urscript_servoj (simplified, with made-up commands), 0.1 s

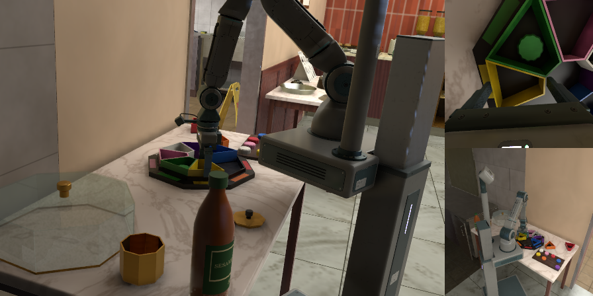R joints -37 43 5 127 -16 11 1, 348 257 44, 0 0 -100, 82 -57 0, 108. Torso joints 601. Base. Camera -608 1177 541, 66 -69 -31, -70 -71 8
servoj([-0.6515, 0.7462, 0.0844, 2.2145, -0.2833, 0.1899, 0.0259])
rq_move(5)
set_torso([0.601])
set_base([0.000, 0.000, 0.0000])

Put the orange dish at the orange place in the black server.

servoj([-0.6465, 0.7297, 0.0905, 2.2192, -0.2816, 0.2019, 0.0240])
set_base([0.000, 0.000, -0.0003])
